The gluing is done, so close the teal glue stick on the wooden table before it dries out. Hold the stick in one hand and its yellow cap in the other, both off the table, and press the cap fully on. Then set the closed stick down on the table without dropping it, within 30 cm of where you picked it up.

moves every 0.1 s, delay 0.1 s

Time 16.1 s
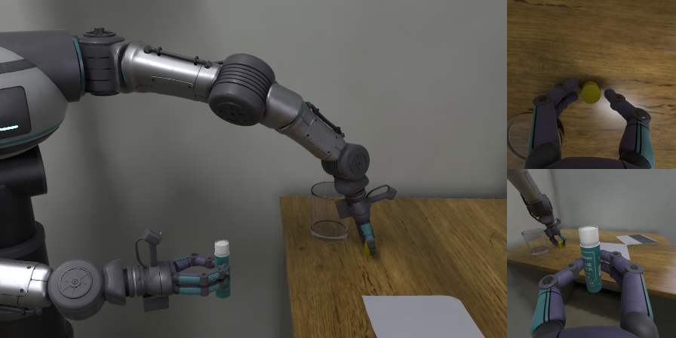C523 R487589381596501529529493404013t500488595i508512596m492512596e392574370 L551615441534594500499500400028t500520596i508480597m492480596e493542429

Lt500497500i500504499m500503500
Lt500496500i500506499m500504500
Rt500525485i500477487m500476487 Lm500504501
Lt500496500i500505500m500504500
Lt500496500i500504500m500505500
Lt500496501i500504501m500505500
Lt500501500i500499500m500505500
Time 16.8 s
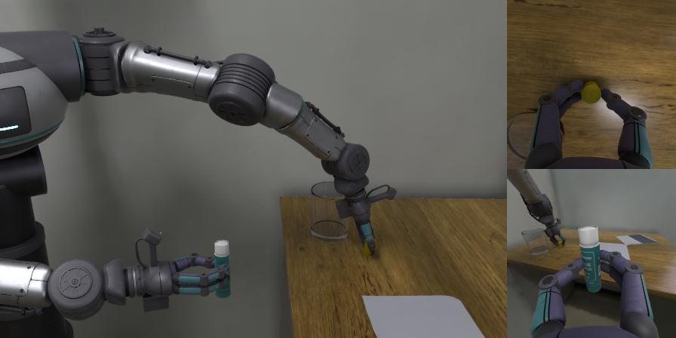C523 R487589381596501529529493404013t500488595i508512596m492512596e392574370 L551615441534594500499500400017t500515596i508486597m492485597e493542429

Lt500499500i500501500m500501500
Lt500493497i500505498m500504498
Lt500487495i500509497m500507497
L500496500t500489496i500508497
R500500500501500500500 L500488500t500491497
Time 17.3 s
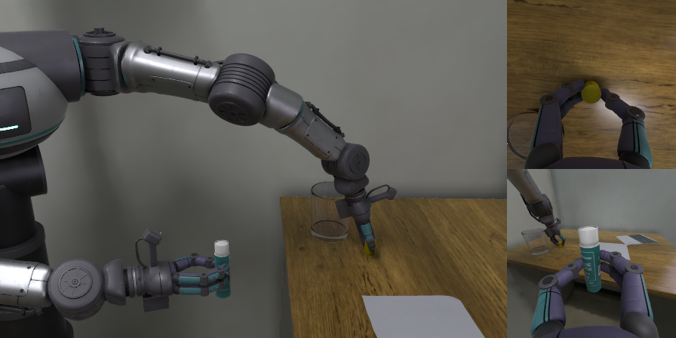C523 R487589381596501529529493404013t500488595i508512596m492512596e392574370 L551615441534594500499500400014t500513595i508487597m492488597e493542429

R500500500502500500500 L497478497500502501500i500508497
R500499500503500500500 L492466493501505502500e495470486
R499499500503500501500 L486463486502509502500m500508497e490464481
R499499500503500501500 L479469480503513503500
R500500500503500500500 L475477477504516505500t500490496
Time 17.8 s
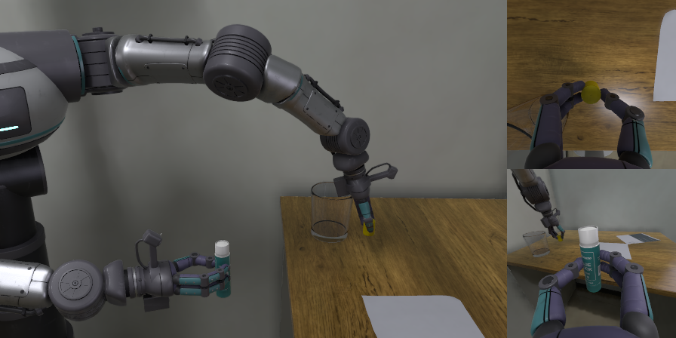C523 R487589381596501529529498404013t500488595i508512596m492512596e392574370 L547600436532595498489502401014t500513596i508488596m492488596e489526421

L474482475504517505500
R500499501501500500500 L474484475504517505500t500489496i500509498
L474485475504517505500i500509497
L474485475504517505500m500508497
L474485474504518505500t500489495
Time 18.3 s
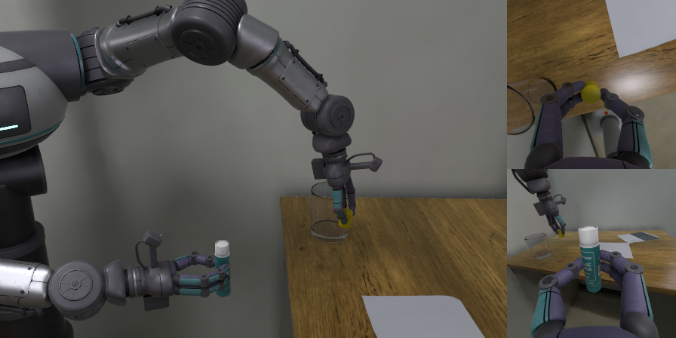C523 R487589381596500529529500404013t500488595i508512596m492512596e392574370 L534592424523597497461506408013t500513596i508488597m492488596e481516414

L474485474504518505500m500509497
L474485475503517505500t500488495i500510496
L474485475503517505500e476491486
R500500500 L474485475504517505500
L474485475504517505500
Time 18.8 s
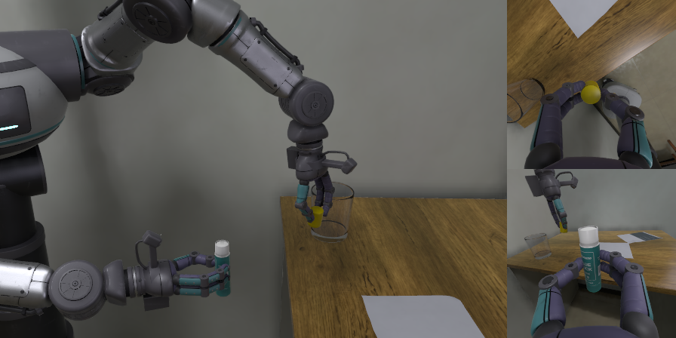C523 R487589381596500529529500404013t500488595i508512596m492512596e392574370 L519583409513599498432507427013t500513595i508488597m492488596e469508406

L474485475504517505500t500487495m500510497
L474485475504517505500
L474485474503517506500
L473486473503516505500
L470488471503515504500e481491499
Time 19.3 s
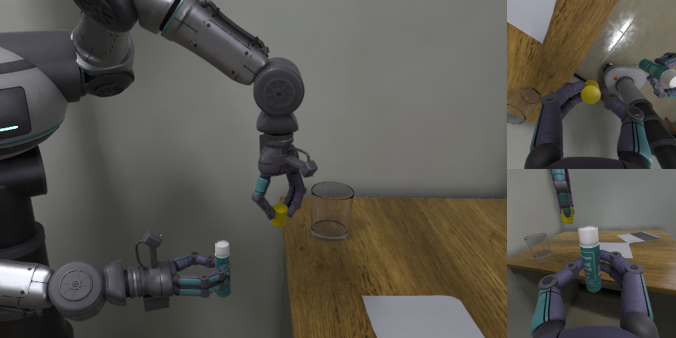C523 R487589381596500529529500404013t500488595i508512596m492512596e392574370 L505575395503600503411504454013t500513596i508488597m492488597e456504401

L470492472503511503500e487490503
L475498476501506502500e492493503
L481501481500502501500e495496501
L485502486e498497501
L490502491e499498501
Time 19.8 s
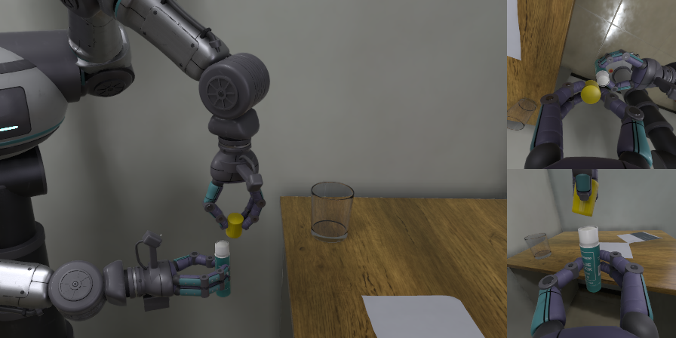C523 R487589381596500529529500404013t500488595i508512596m492512596e392574370 L490572381499600507405501470013t500513596i508488597m492488597e449500401

hold
hold
hold
L500501500502500499500
L499502500503501498500e500503498
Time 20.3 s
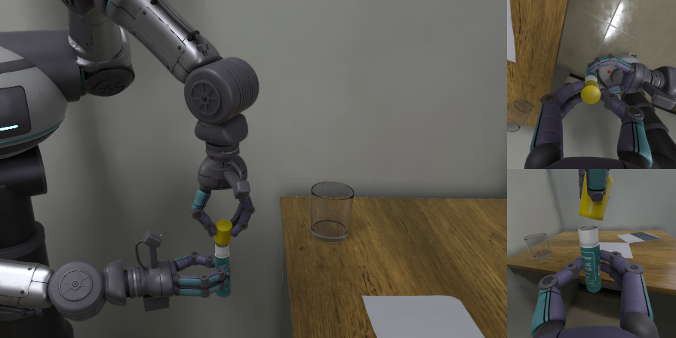C523 R487589381596500529529500404013t500488595i508512596m492512596e392574370 L488573379499600508405502470013t500513596i508488597m492488597e448501400

L499503500502501499500
L500504501501500500500e504500501
L499503503e505497503
L499501504498500499500e503493506
L498500505492500497500e504488512
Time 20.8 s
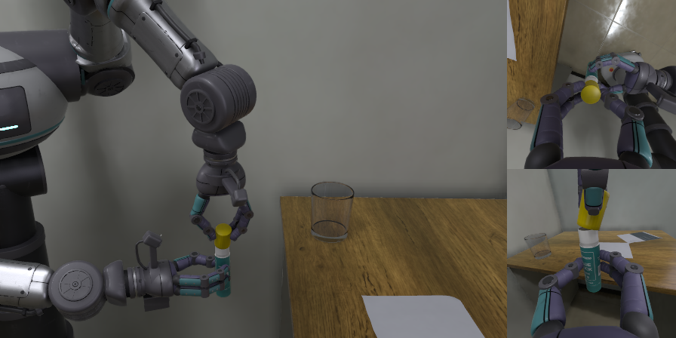C523 R487589381596500529529500404013t500488595i508512596m492512596e392574370 L488575380500600509405503470013t500513596i508488597m492488597e450500401

L498501505486500496500
L499502504483500496500
L499503503484500495500
L499503502487500496500
L499502501490500497500
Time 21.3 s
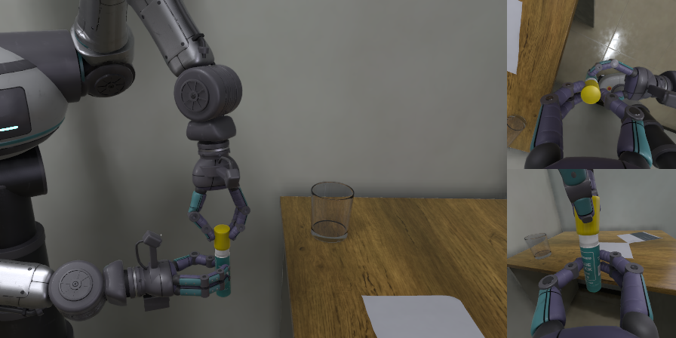C523 R487589381596500529529500404013t500488595i508512596m492512596e392574370 L487576381509598481405503469013t500513596i508488597m492488597e455492412

L500501501
hold
hold
L500503500t500484492i500513495m500513494
L500507500t500476486i500520491m500519490
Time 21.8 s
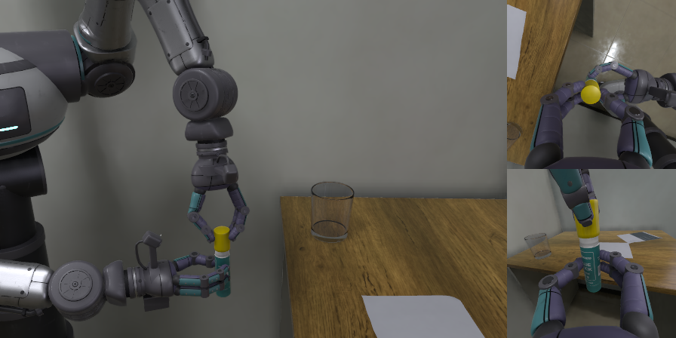C523 R487589381596500529529500404013t500488595i508512596m492512596e392574370 L488577382510597477405503469013t500513596i508488597m492488597e457491414

L499508500t500474482i500522488m500522488
L499507500t500474482i500523488
L500506500
L500506500t500475483
L499506500t500476484i500524487m500522488
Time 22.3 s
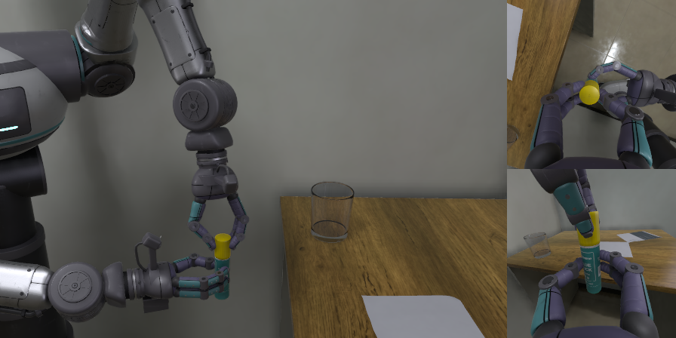C523 R487590381596500528528500404013t500488595i508512596m492512596e392575370 L488580381511597477405503469011t500511594i508488597m492489596e459493413

hold
hold
hold
L500505500
L500506500
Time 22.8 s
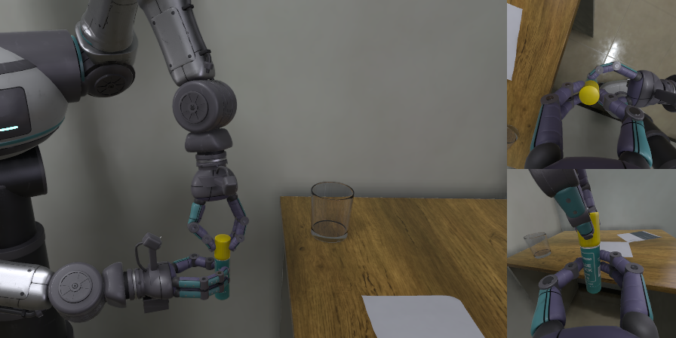C523 R487590381596500529529501404013t500488595i508512596m492512596e392575370 L487580381511597477405503469011t500511594i508488597m492489596e459493413

L499506500
hold
hold
L500502501t500478487i500522489m500521490
L500499501t500481490i500519491m500518492
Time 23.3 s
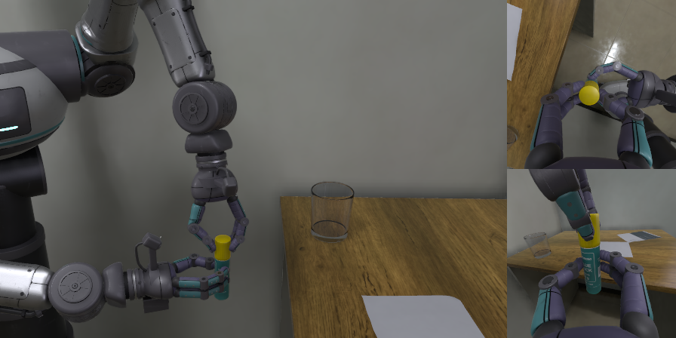C523 R487590381596500529529501404013t500488595i508512596m492512596e392575370 L487580381511597477405503469011t500511594i508488597m492488596e459493413

L500497500t500483492i500518492m500517493
L500496500t500484492i500517492m500516493
Lt500484493m500514494
L500499500499500500500t500485493i500516493
Li500515494m500513495
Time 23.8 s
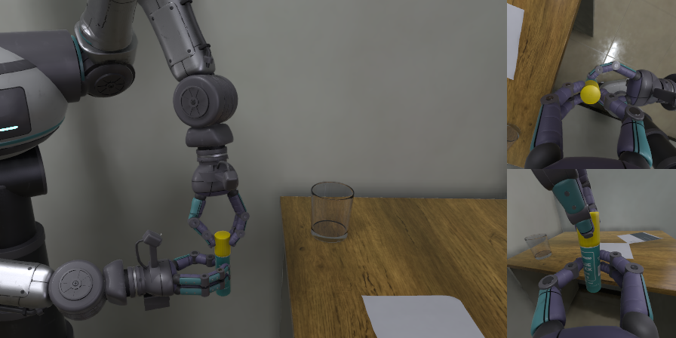C523 R487589381596500529529500404013t500488595i508512596m492512596e392574370 L488578382510597477405503469012t500512595i508488597m492489596e458492414

Li500514494m500512495
Lt500485493
L500499500
L501498500m500511496
Lt500486494
L500498500
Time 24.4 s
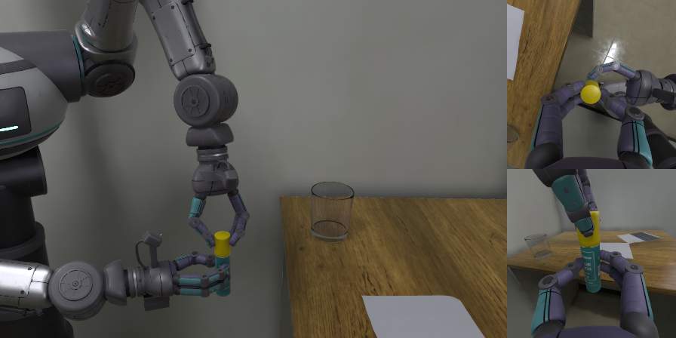C523 R487589381596500529529501404013t500488595i508512596m492512596e392574370 L488578382510597476405503469012t500512595i508488597m492489596e459492414

hold
hold
Rt500520490i500482492m500481491
Rt500507498i500494498m500493498
Rt500499500i500501500m500501500
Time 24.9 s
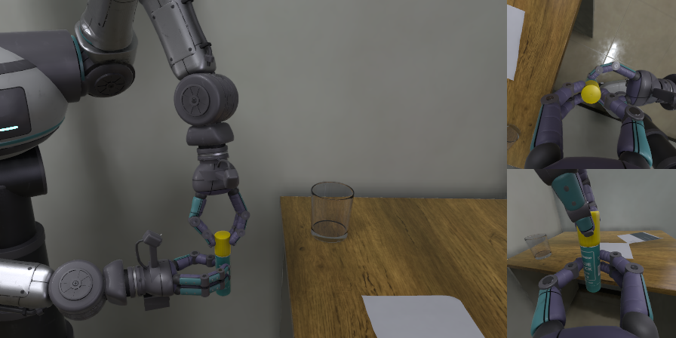C523 R487589381596500529529501404013t500488595i508512596m492512596e392574370 L488578382510597476405503469013t500513596i508488597m492489596e459492414

hold
hold
Rt500500499i500500499m500500499
Rt500498500i500502500m500502500
Rt500496500i500503500m500504500
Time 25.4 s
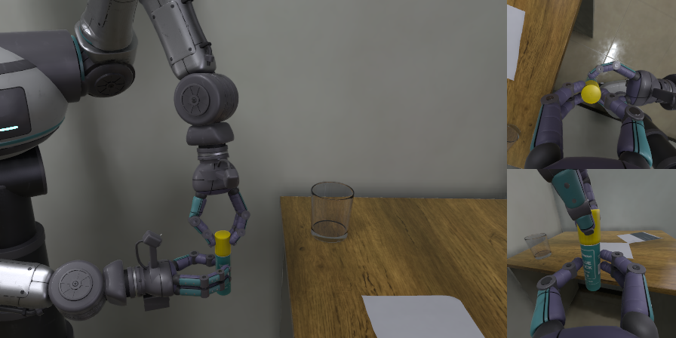C523 R487589381596500529529500404018t500485595i508514596m492514596e392574370 L488578382510597476405503469012t500513596i508488597m492489596e458492414

Rt500497500m500503500
Rt500499500m500501500
Rt500499500i500501500m500501500
Ri500501500m500501500
hold
Rt500499500i500501500m500501500
Rt500499501
R499500500t500497501i500503501m500503501 L501500500
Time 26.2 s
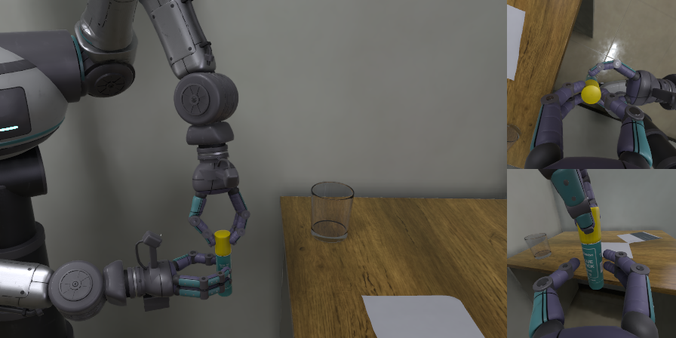C523 R487589381596500529529500404026t500481595i508518596m492518596e392574370 L488578382510597476405503469012t500513596i508488597m492489596e458492414

R494500498t500494500i500506500m500506500 L505500502
R489500497t500491500i500509500m500509500 L511500504
R485499496t500490500i500511500m500511500 L519500507
R483499495t500491500i500510500m500510500 L525502512500499500500
R484500496m500506500 L530506520501497500500
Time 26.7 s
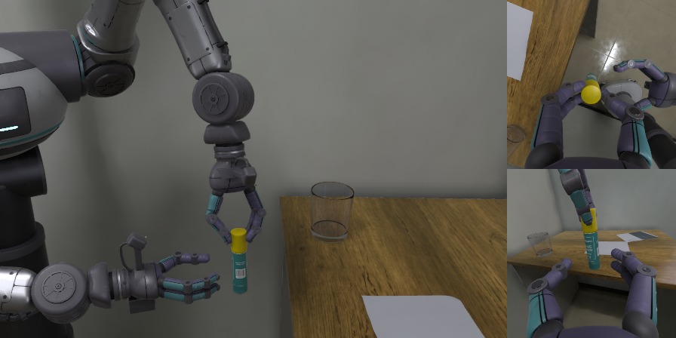C523 R481589379596500529529500404049t500470596i508530597m492530597e386576366 L496578385510597476405503469012t500513596i508488597m492489596e464493416

R487500497i500503500 L533510528501495501500
R492500498 L533512531500494501500
L532513532500494500500
L532512532501494500500
L532512531500494501500
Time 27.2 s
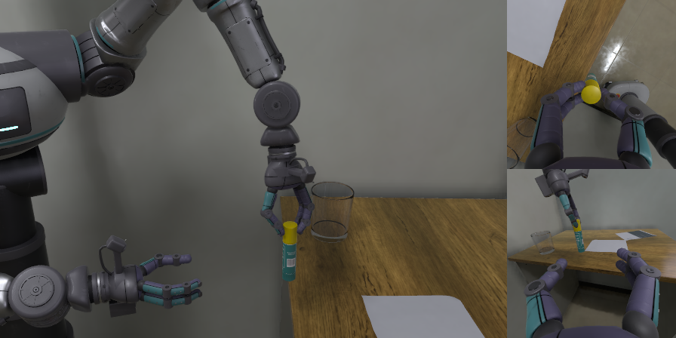C523 R477589378596500529529500404054t500467596i508533597m492532597e382577364 L512584400512597478408502460012t500513596i508488597m492489596e475498423

L532513531500494501500
L531513531501494500500
L528517528501495500500
L523521522500496500500
L513521513
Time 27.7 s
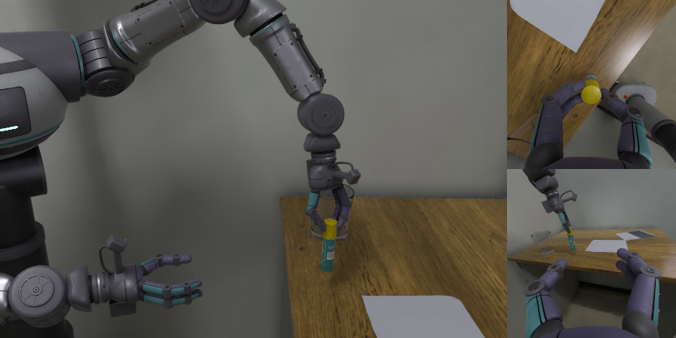C523 R477589378596500529529500404054t500467596i508533597m492532597e382577364 L530594417512597480413501450012t500513596i508488597m492489596e488510434

L505518505500499500500
L501512501
L499508500
hold
hold
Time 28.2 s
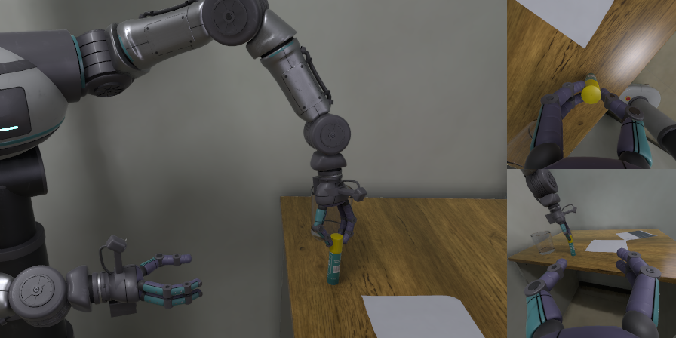C523 R477589378596500529529500404054t500467596i508533597m492532597e382577364 L531600418513597480414501449012t500513596i508488596m492489596e491515434

hold
L500500500t500488495i500510496m500507497
Lt500496499i500503499m500503499
Lt500501500i500499500m500499500
hold
Lt500501500
Li500499500m500499500
Lt500503500i500497500m500497500
Li500496500m500496500
Lm500497500
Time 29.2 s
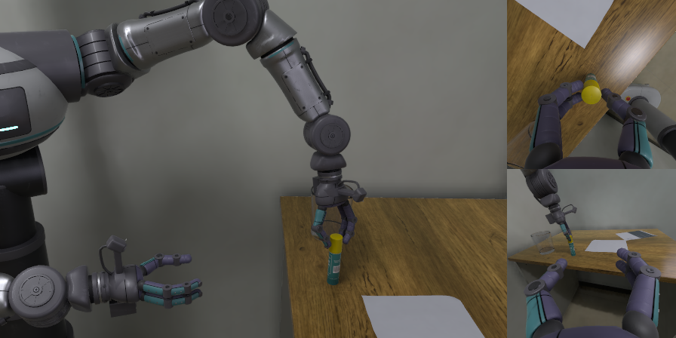C523 R477589378596500529529500404054t500467596i508533597m492532597e382577364 L531600418513597480414501449019t500516596i508485597m492486596e491515434

Lm500498500
L500499500t500501500m500498500
L500495500t500505500i500495500m500495500
L499489501t500508500i500492500m500492500
L498483502t500510500i500490500m500490500
L498478503
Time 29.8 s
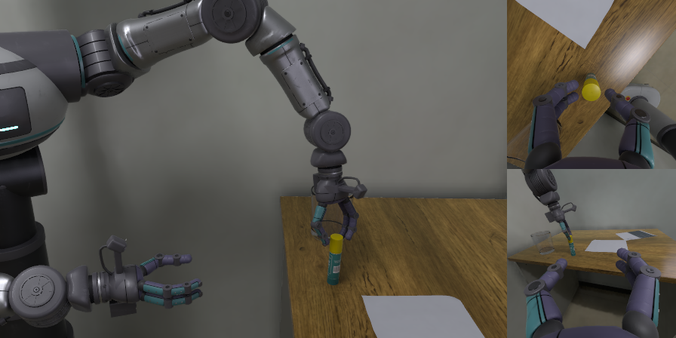C523 R477589378596500529529500404054t500467596i508533597m492532597e382577364 L531598418513597480414501449031t500522596i508479597m492480597e490514434

L498470503m500495500
L498465503
L498470503
L498480502
L499490501
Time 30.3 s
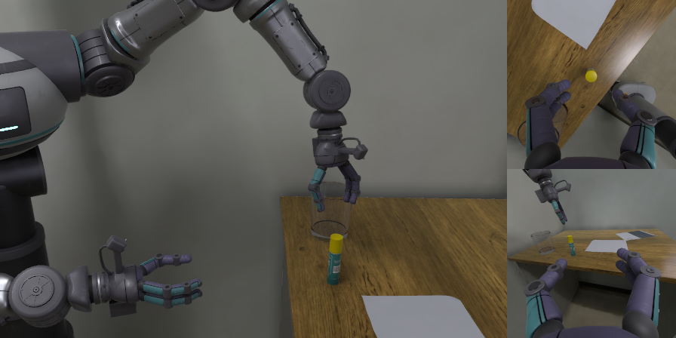C523 R477589378596500529529500404054t500467596i508533597m492532597e382577364 L530583420513597480414501449045t500529596i508472597m492472597e484503435

hold
hold
hold
hold
hold
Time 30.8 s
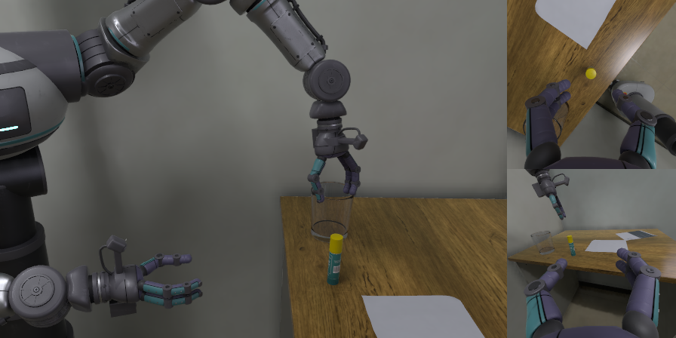C523 R477589378596500529529500404054t500467596i508533597m492532597e382577364 L530580420513597480414501449045t500529596i508472597m492472597e483501436

hold
hold
hold
hold
hold
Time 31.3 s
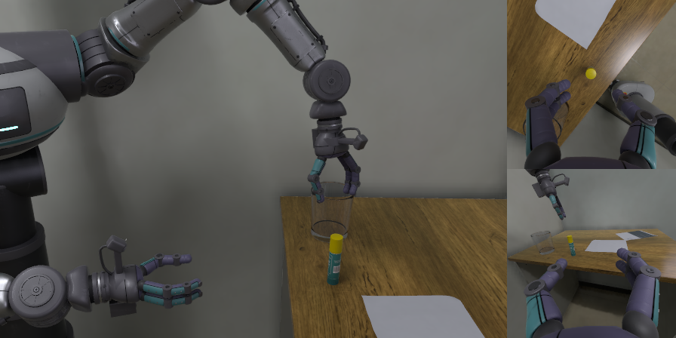C523 R477589378596500529529500404054t500467596i508533597m492532597e382577364 L530580420513597480414501449045t500529596i508472597m492472597e483501436

done
